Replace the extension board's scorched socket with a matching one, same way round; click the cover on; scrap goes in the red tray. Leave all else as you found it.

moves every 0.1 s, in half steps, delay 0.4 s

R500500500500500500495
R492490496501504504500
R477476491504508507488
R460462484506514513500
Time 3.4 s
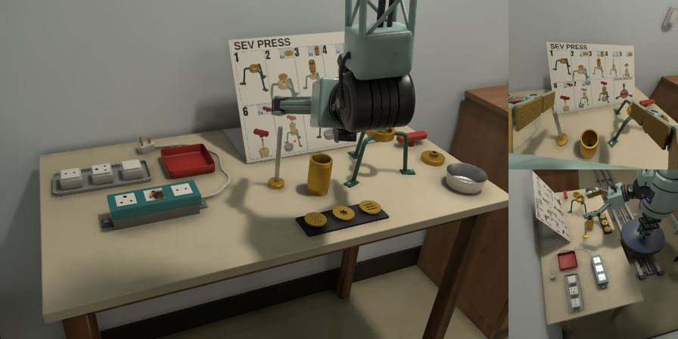C531 R541599478496545589600504503176e541443405

R449454480506522519493
R446452480507528523500
R448458479505528525496
R452470483504528526500
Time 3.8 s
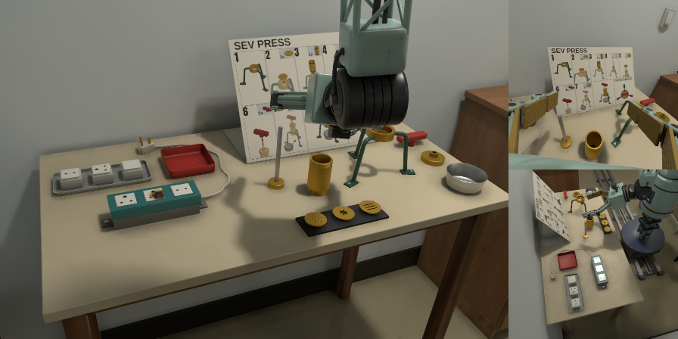C531 R536595476498543590600509498164e540440399

R459474485502528524497
R461480486501528523500
R464484486499528524497
R466488487498528525500
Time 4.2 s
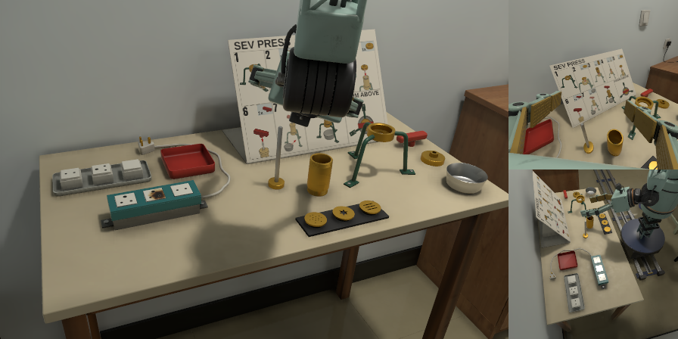C531 R526586472509541591594527478154e538435386

R468490490498528525497
R471492491497528524500
R472494489497526524500
R472496489495526525500
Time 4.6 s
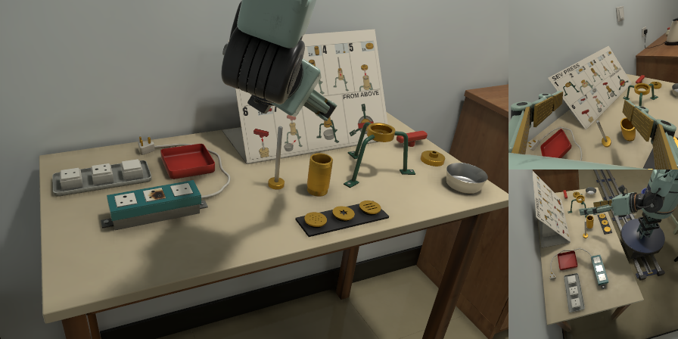C531 R518582468521545587580543459148e538433381

R472496489494528524495
R474498491494528524500
R477500491494528524500
R477502491492528525500
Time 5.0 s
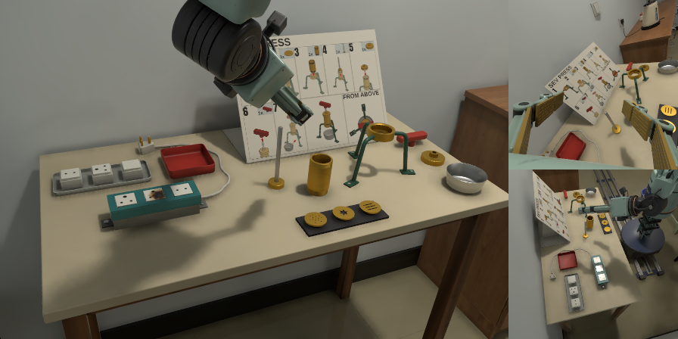C531 R512581466530551580561554442145e538433379

R477502491491528523496
R478502493491528523500
R478504493488528523500
R479504491488526523500
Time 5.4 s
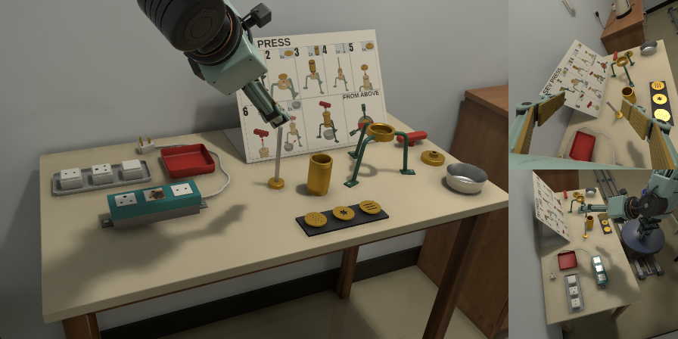C531 R507581464537561570537560429139e539432380

R479506491488528523496
R479506491488528523500
R479508494487528522500
R481508493487528522500
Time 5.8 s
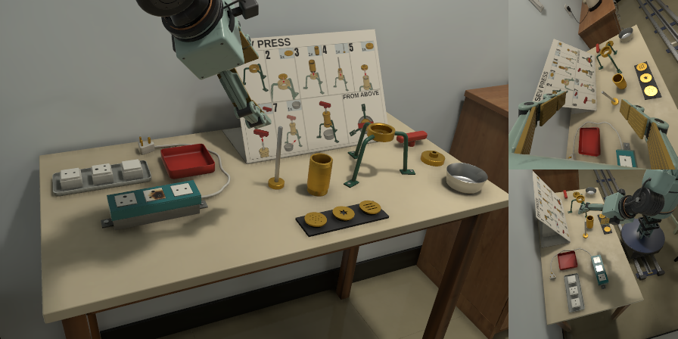C531 R502581462539572557511558419136e541432383

R479508491487530522495
R481508493487530522500
R479510491486528520500
R481512493486528520500
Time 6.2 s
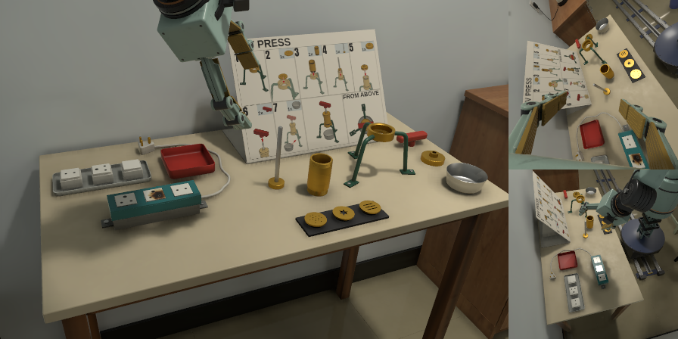C531 R497583460538582542485550415132e543432388

R481512493484530521496
R481510493483530520500
R484510493483530520500
R481512493483530520500
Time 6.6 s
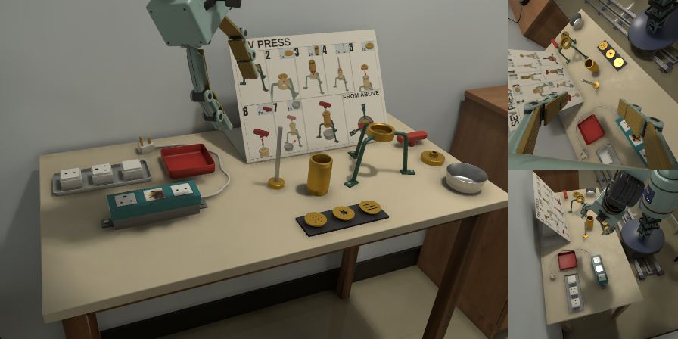C531 R493585458533591526460539417127e545432393

R484512493483530517496
R482514491483530517500
R482514491481530518500
R482514491481530518500
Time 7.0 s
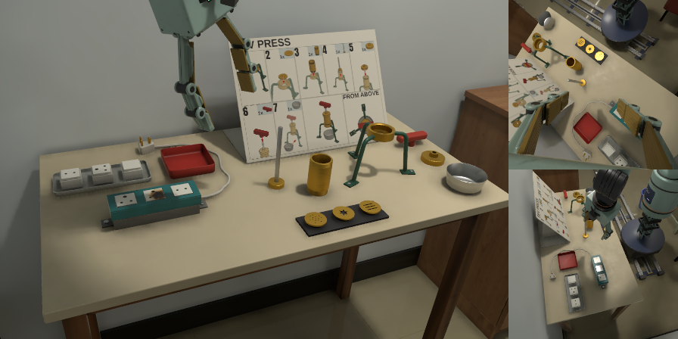C531 R489587456525597509438523425123e547433399

R482516494480530517496
R484516493479530515500
R484516493479530515500
R484516493480530514500
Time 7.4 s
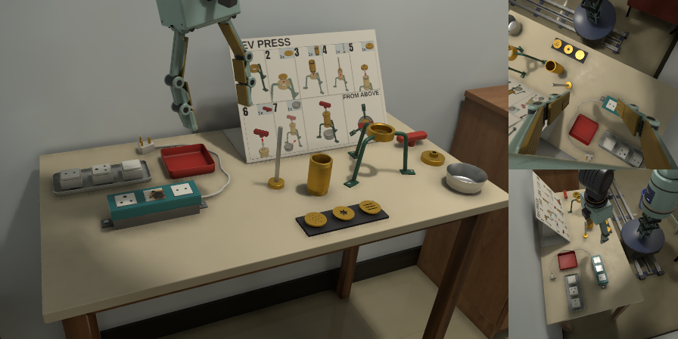C531 R485590454514599493421507439119e550434406

R485516492480532514495
R485516492480532514500
R485518492479532512500
R484520493479532512500
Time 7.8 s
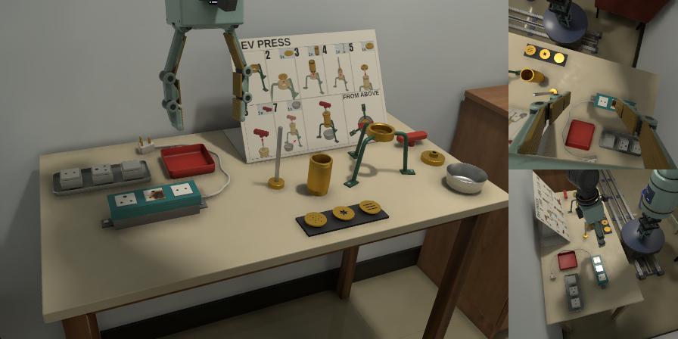C531 R481593453501598478410492458115e552437413

R485520495478532511496
R485518495478532511500
R485518492479530510500
R485520492479530510500
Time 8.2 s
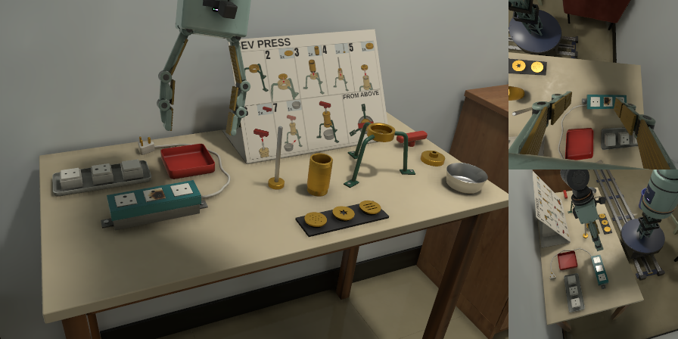C531 R477596451487593466404480482110e555440420

R485520492479532510495
R485520495478532508500
R486518493478532508500
R485520492480532507500
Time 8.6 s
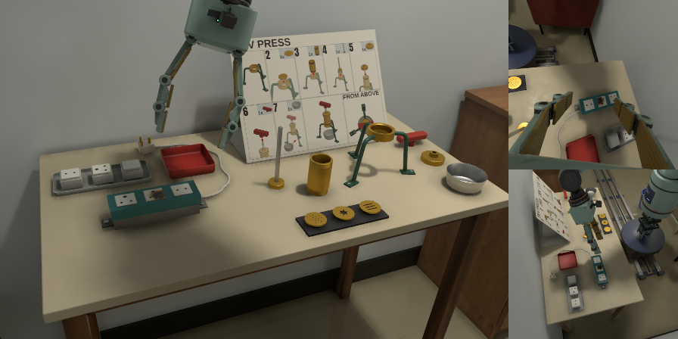C531 R473600450473586457404474507106e556444427

R485520492480532507495
R485520495478532505500
R485522495478532505500
R485522492480532504500
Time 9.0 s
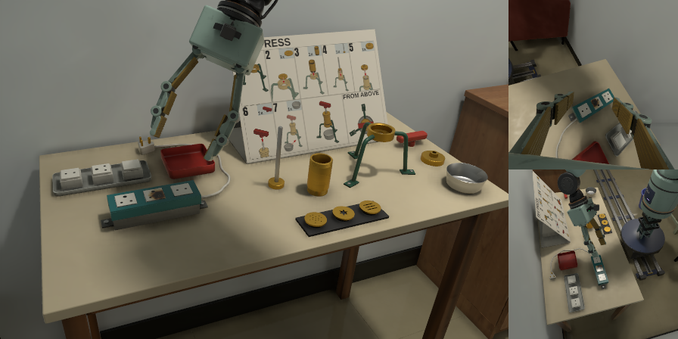C531 R470604448459578453410473534101e557448432

R484522493481534503495
R485522495481534503500
R485522495481532503500
R485524495480532501497
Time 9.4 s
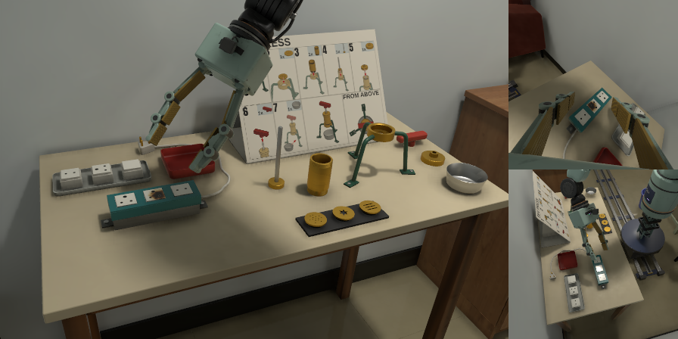C531 R466608447446570453421477558095e557452437

R484526493480534501495
R484524493482532500500
R483522496483532499500
R486520496486526499500
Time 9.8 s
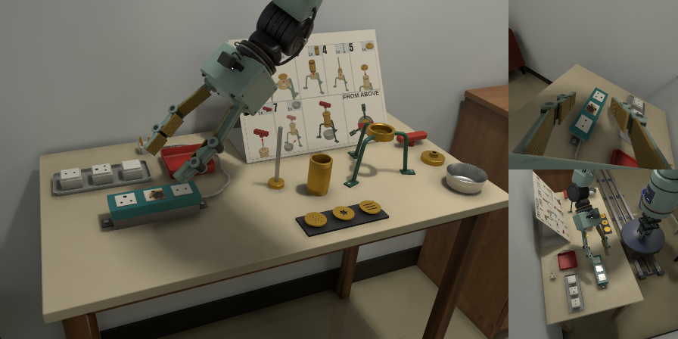C531 R463613446434563458438487577088e556456439

R490516495492518499500
R496510498496512501500
hold
hold
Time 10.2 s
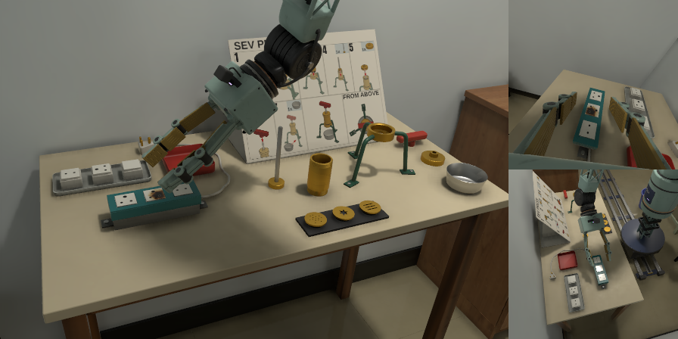C531 R460618445426559466457498590086e553460439

hold
hold
R497502500499500498495
R490514501
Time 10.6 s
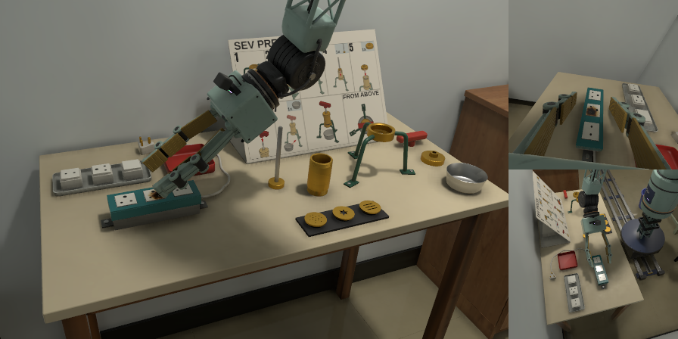C531 R459619445424558469462500592086e552460439

R484530500500502500491
R486540502
R491542502501502502495
R497538503
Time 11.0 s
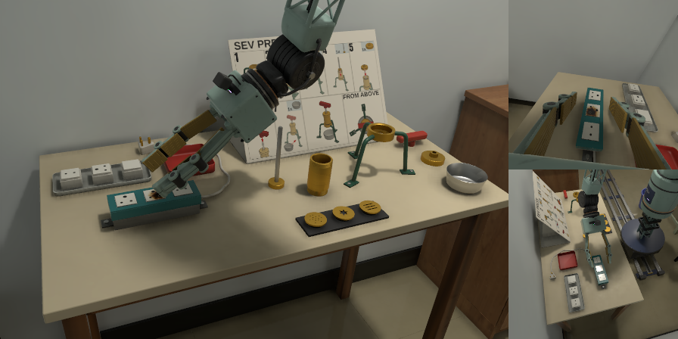C531 R458620445425558469462501592081e551461439

R499532498
R502518499
hold
hold
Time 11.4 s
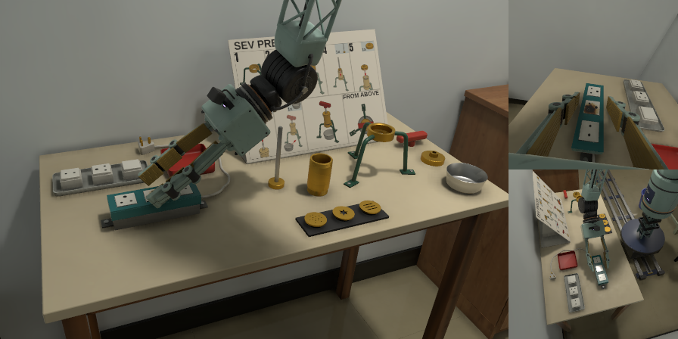C531 R456629445424558469462500593072e548469442

R500500500500500497460
R500500500500500497460
R500500500500500500460
R500500500500500500460
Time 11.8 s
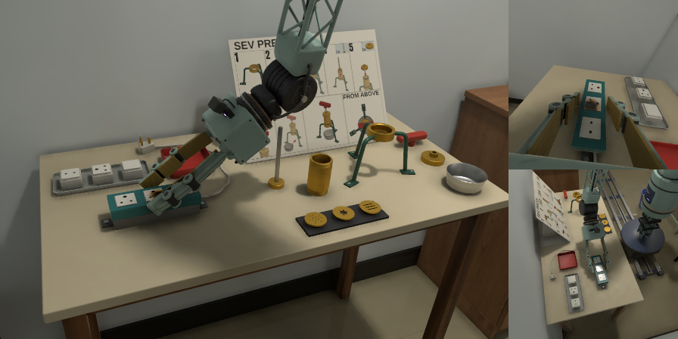C531 R456631445424558470463500593072e547470442

R500500500500500500490
R500500500500500500490
R499500498500500500490
hold
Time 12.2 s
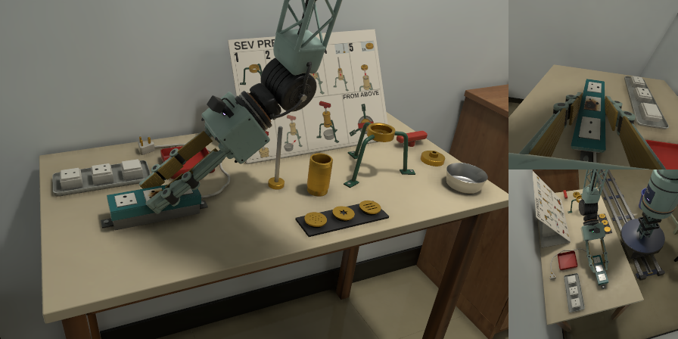C531 R456631445425558470463500593058e547470442

hold
R500500500
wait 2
R499488498
R499474498
R502454496
R504452486
R514464461
R523484438
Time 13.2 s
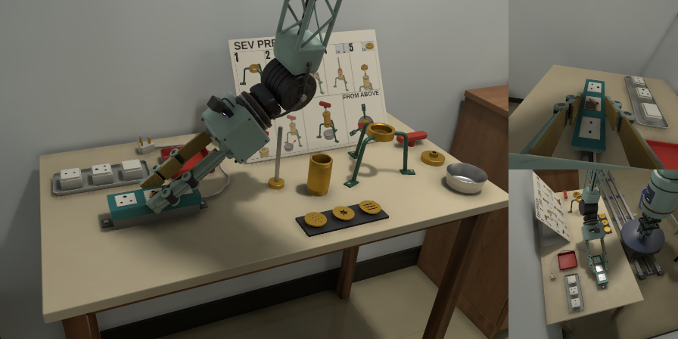C531 R456630445425558470463500593058e548468441

R529502417
R533510412
R527524430
R516540455
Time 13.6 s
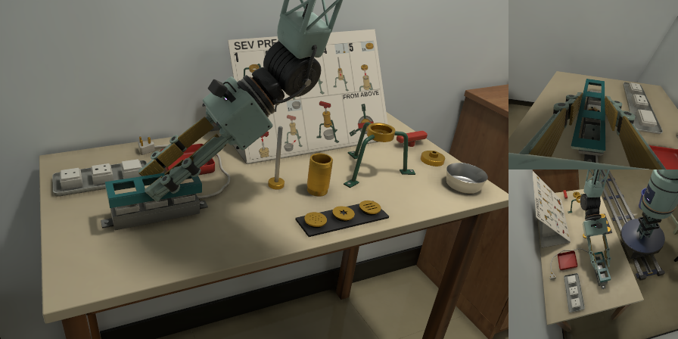C531 R458621439425559470463500593057e549460436

R506552479
R502556493
R502552499
R501542502
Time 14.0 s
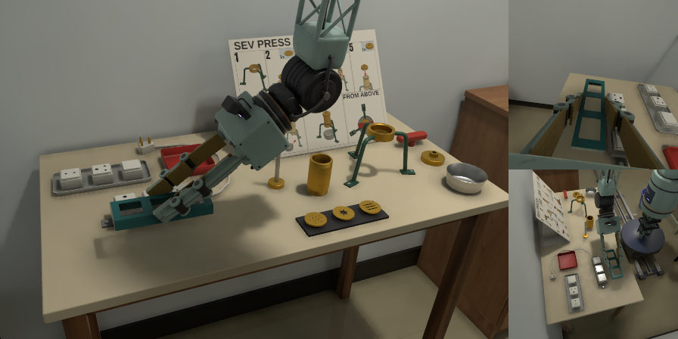C531 R465624424424558472464499593057e545460432

R501522502
R500506500502500499518
hold
hold
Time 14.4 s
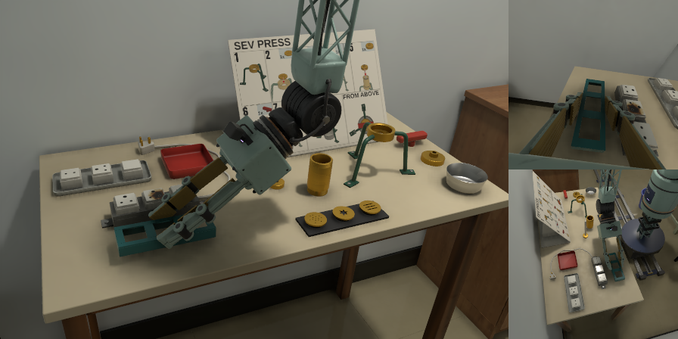C531 R465636422424558469462500593057e541471437

hold
hold
hold
R500482500
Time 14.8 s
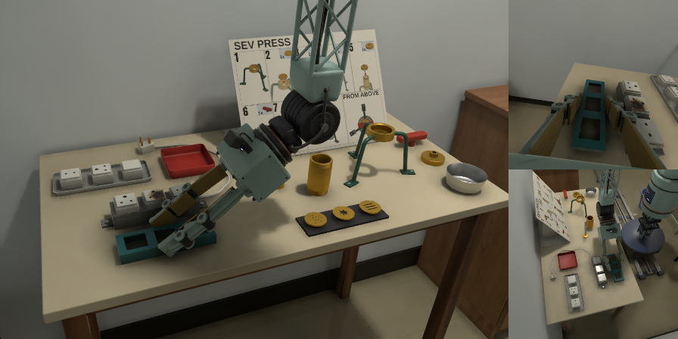C531 R465637422425558469462500593076e541471436

R501462502
R500440503
R495432510500500500495
R488440529500500497500
R482460552502500496489
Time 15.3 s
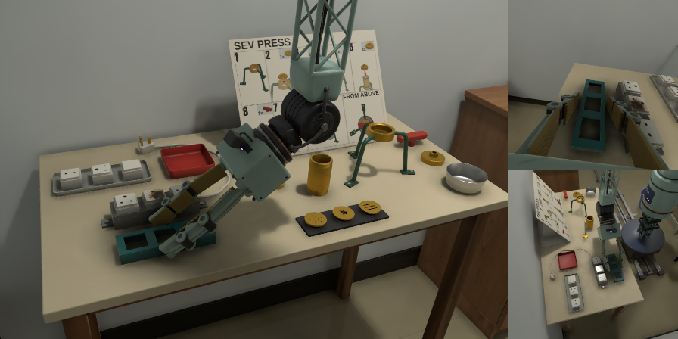C531 R465635422425558470463500593076e542467435

R474482575502500493500
R471492583502500493495
R471500574
R478510558503502497500
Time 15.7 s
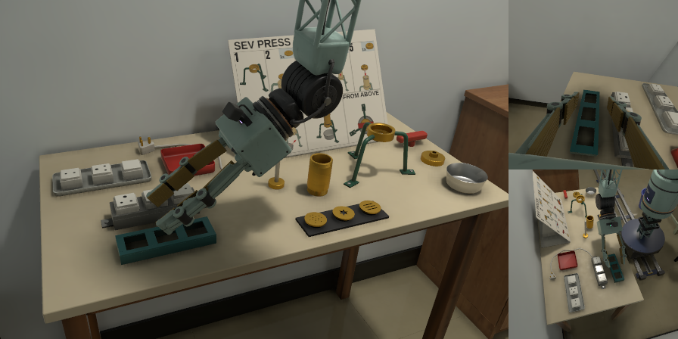C531 R464622426425559470463500593066e548457432

R487524534
R495534515
R498538504
R499530498
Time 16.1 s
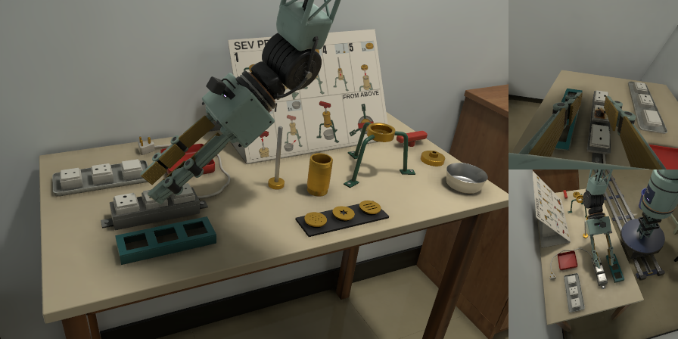C531 R458621442428563470462501592060e550459436

R500518497
hold
R502500499502500499500
R500500500502500499460
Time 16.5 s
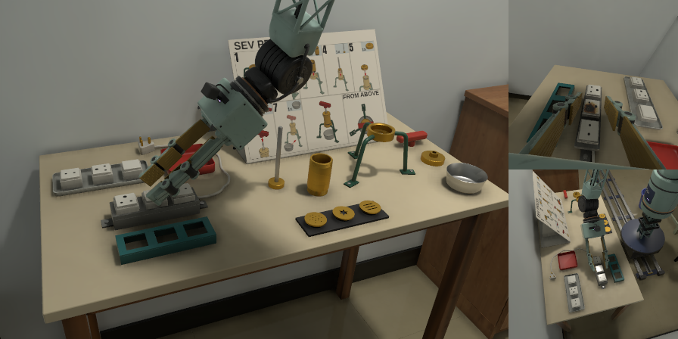C531 R456628445428563471463500593060e547465439

R500500500500500500460
R500500500500500500460
R500500500500500500460
R500500500500500500460
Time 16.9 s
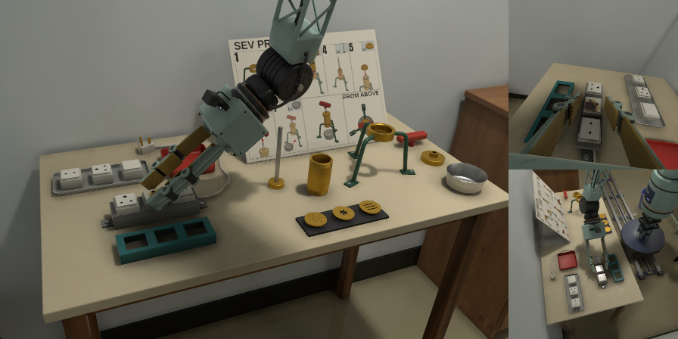C531 R456629445428564472463500593060e547465438

R500500500500500500490
R500500500500500500490
R500500500500500500490
hold
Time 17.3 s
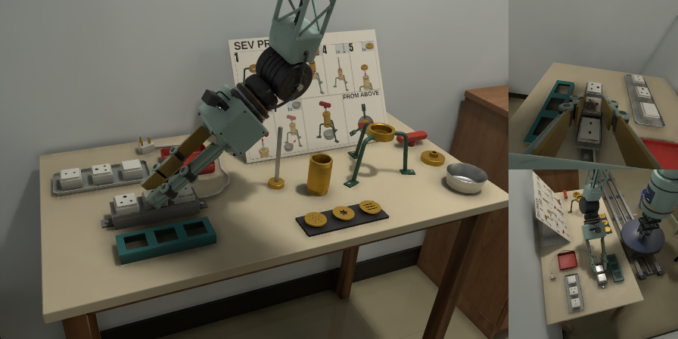C531 R456629445428563472463500593043e547465439

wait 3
R500490500
R500478500
R500458500
R501454504
R504464523500504497500
R509478545500508497500
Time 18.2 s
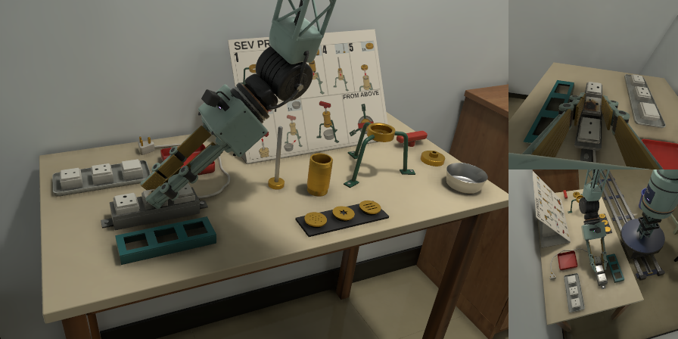C531 R456628445428563472463500593043e548464438

R513496568500512497500
R517508585502516496500
R519512597502520496500
R520514601503522495500
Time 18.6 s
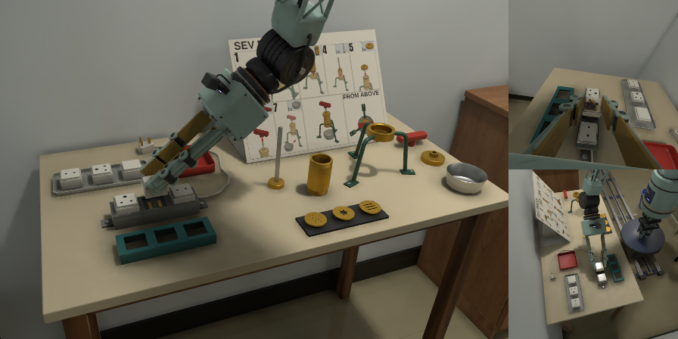C531 R457620448428565474465500594042e552457436

R522512600503522495500
R520512598504522492500
R518510595504520492500
R516510584503518495500
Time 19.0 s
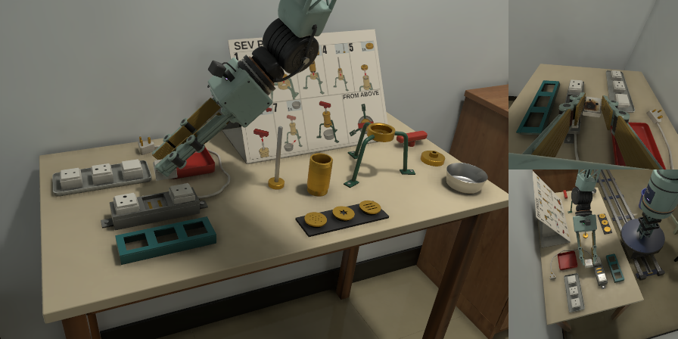C531 R460621466428566481476501597042e557460443

R513508565505516496500
R509506545503512497500
R504502523
hold
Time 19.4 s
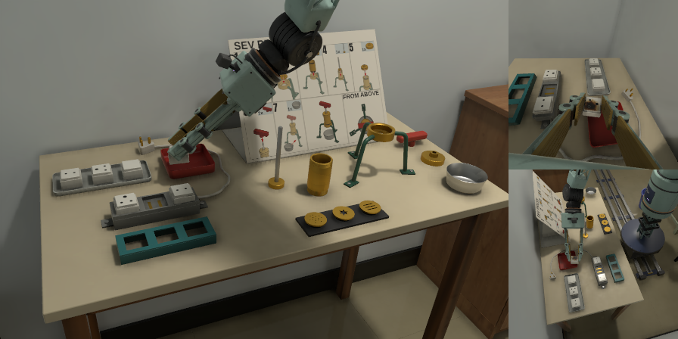C531 R464624486429570491488501599042e561463448

R499500498
hold
hold
hold
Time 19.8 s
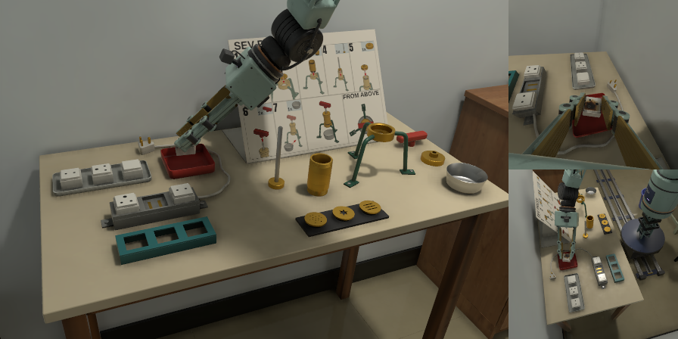C531 R466625495430571496495501600042e562463450

R500518500
R502534499
R502542499
R503534497
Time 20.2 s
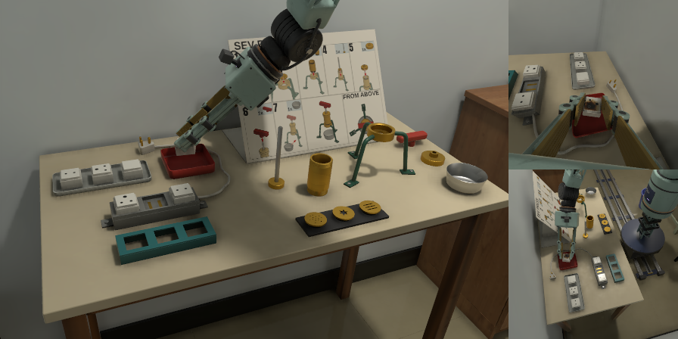C531 R465625494430571496495500600042e561463449

R502522499
R500510500502502499513
hold
hold
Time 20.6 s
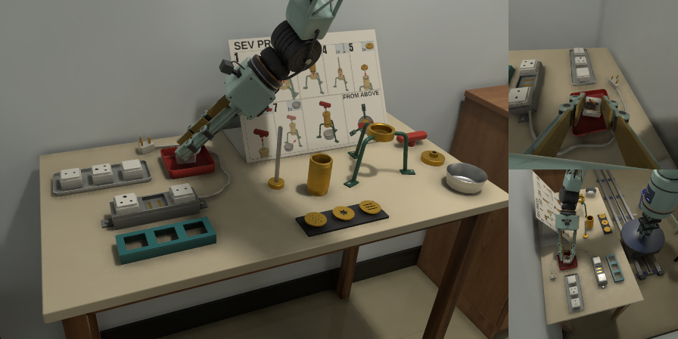C531 R466632494430571496495500600042e560469452

R500500500
hold
hold
R500476500
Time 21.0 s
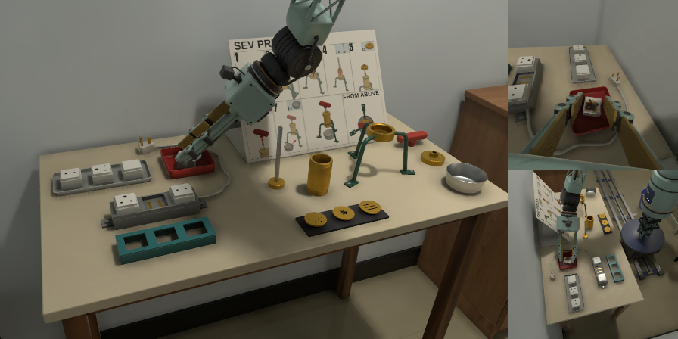C531 R466634494430571497496500600056e559469452

R500454500
R499440498500498500500
R496448498500494500500
R486460496504486502500
R478470493508478501500
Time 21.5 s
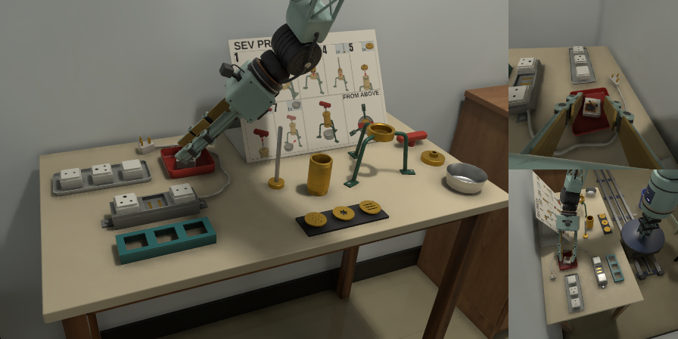C531 R466629494430571497496499600056e560466450

R470474489511470501500
R468472488514466501500
R468474488515464503500
R466478487514464501500
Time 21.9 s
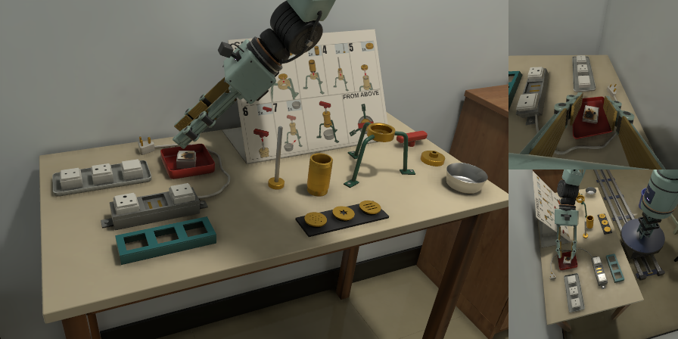C531 R463620493430571493487496599056e562461447

R467480489514464501500
R467482489516464500500
R467486486516464500500
R467488486516464497503
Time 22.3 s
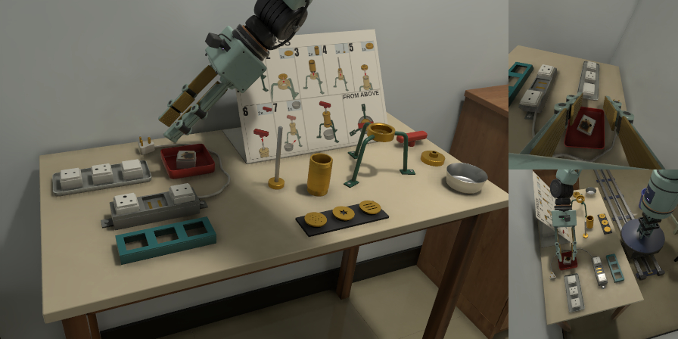C531 R457614490433572483462486591056e560461446

R467492489516466497503
R468492488516466497503
R468496488517466496500
R470500489519468494500
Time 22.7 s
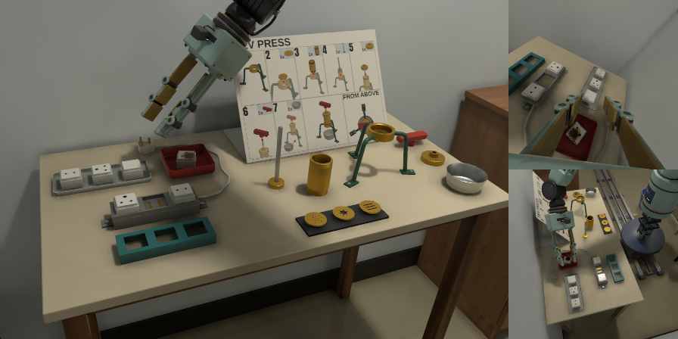C531 R450611487440576475439477576056e555464445

R468502488518468493500
R467504489518468493500
R467506489519468492500
R468508488519468492500
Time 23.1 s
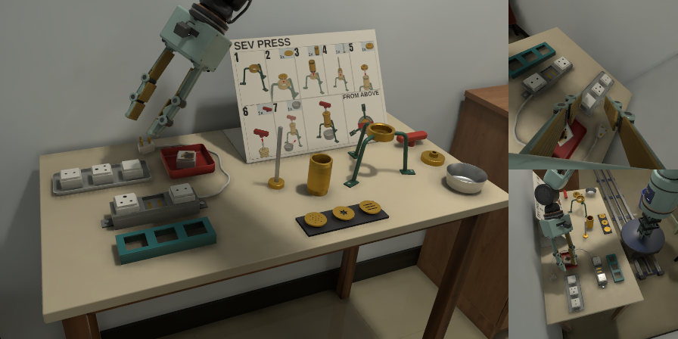C531 R443610485449581470421471554059e549468442

R468512488521468490500
R468516490519470489500
R468514488521470488500
R468520488521470488500
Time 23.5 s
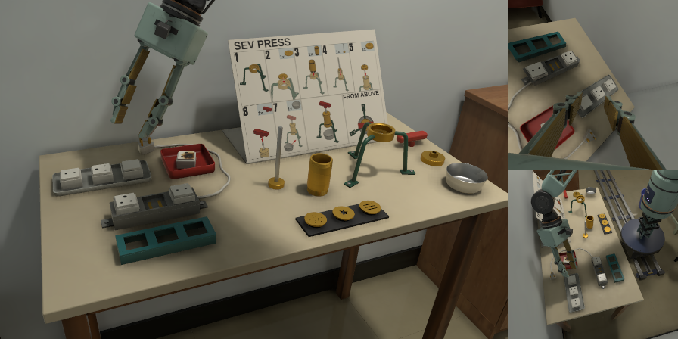C531 R437611482462588471409470529059e541473438

R468522488521470488500
R467524489522472486500
R467528489524472485500
R468528488524472485500
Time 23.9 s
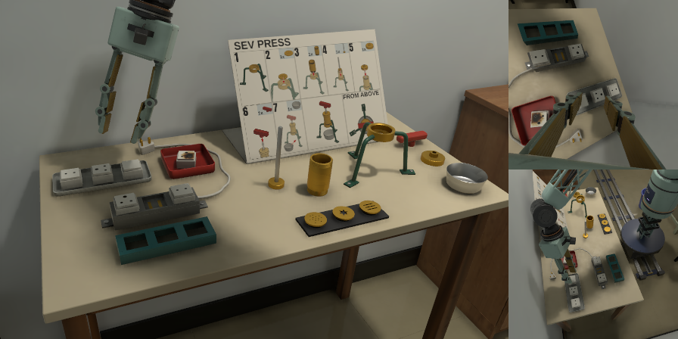C531 R430615480476594476403476504059e531481433

R470532489523474483500
R471530491521476485500
R477526491517482489500
R484518493513488494500
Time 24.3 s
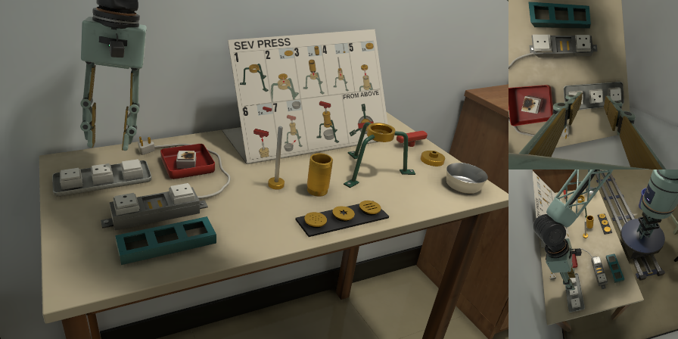C531 R424620477490599487403487479059e521490426

R493510498509494498500
R496502498504498499500
hold
hold
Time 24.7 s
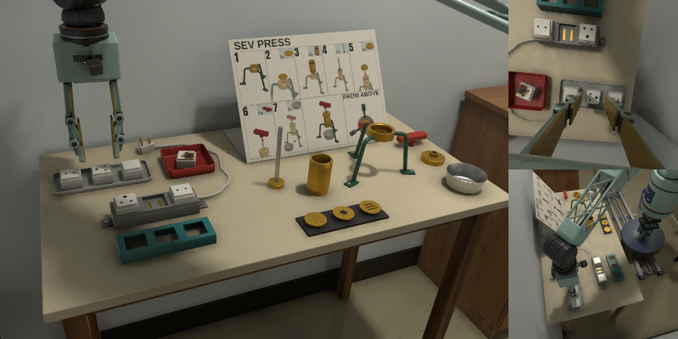C531 R419625475500600498406499465059e513498419

hold
hold
R503514500500500500494
R506528498
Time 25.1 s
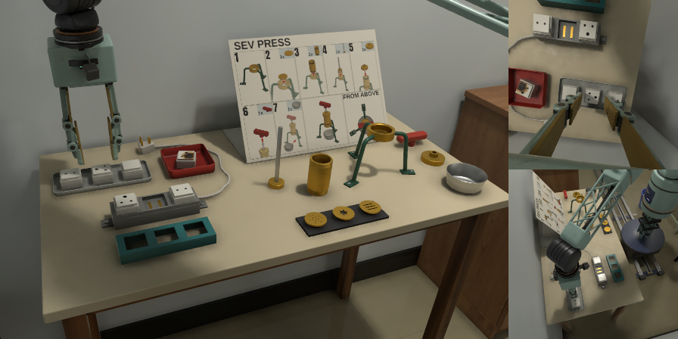C531 R418625475500600500407500464059e513499418

R504536499
R503532500500502500497
R500530500
R500528500500500500500
R500514500
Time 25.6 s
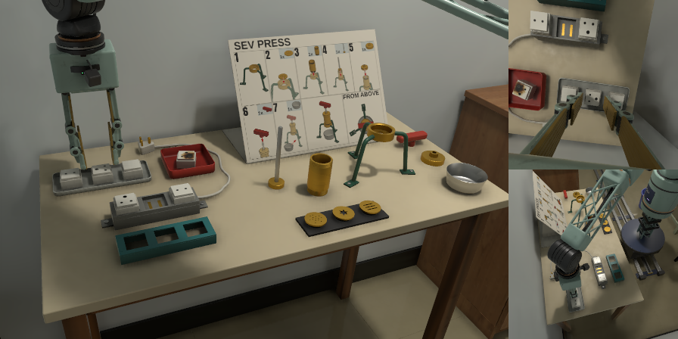C531 R419630475500600500407500464053e512500419

R500504500
hold
R500500500500500500460
R500500500500500500460
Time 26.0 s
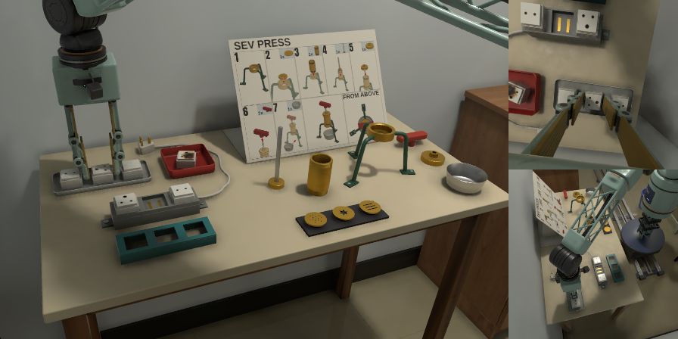C531 R419635475500600500406500465052e512504419

R500500500500500500460
hold
R500500500500500500460
R500500500500500500490
